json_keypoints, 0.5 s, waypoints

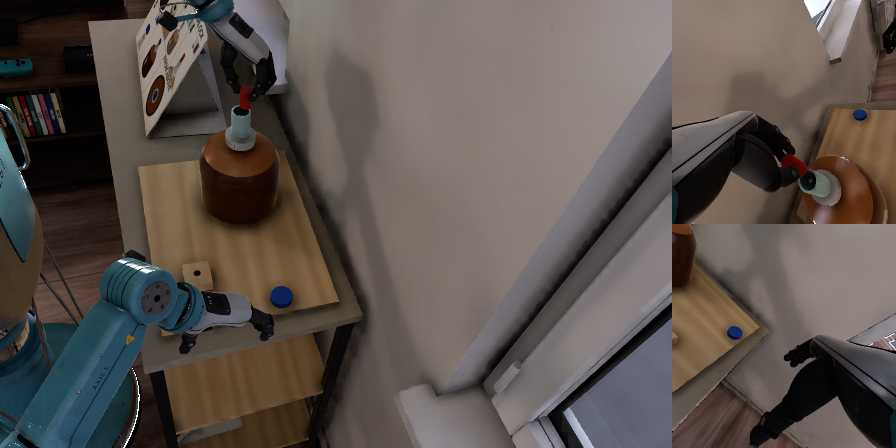R 402 -295 169, 0 0 -100, 100 0 0, 96, tips 15 -12 123, 21 106 124, 4 106 125. L 534 106 313, 0 0 -100, -83 56 -1, 16, tips 15 -31 124, 24 -61 125, 6 -62 125. Camera 311 -713 955, 32 57 -76, 93 -34 14
{"right": {"points": [402.0, -295.6, 289.3, 344.0, -295.4, 169.3, 460.0, -295.4, 169.4], "thumb": [15.0, -12.0, 123.1], "index": [21.2, 105.6, 124.2], "middle": [4.1, 106.3, 125.3]}, "left": {"points": [533.9, 106.7, 432.6, 519.6, 116.3, 312.5, 549.3, 96.5, 312.7], "thumb": [14.8, -30.9, 123.7], "index": [24.1, -61.2, 125.4], "middle": [5.9, -61.9, 124.9]}}

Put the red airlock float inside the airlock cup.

{"right": {"points": [403.0, -294.9, 289.7, 345.0, -294.9, 169.7, 461.0, -294.9, 169.7]}, "left": {"points": [528.6, 119.2, 433.7, 520.6, 124.4, 313.6, 537.2, 113.2, 313.7], "thumb": [15.8, -38.2, 121.7], "index": [23.3, -56.8, 124.1], "middle": [5.8, -58.4, 123.6]}}
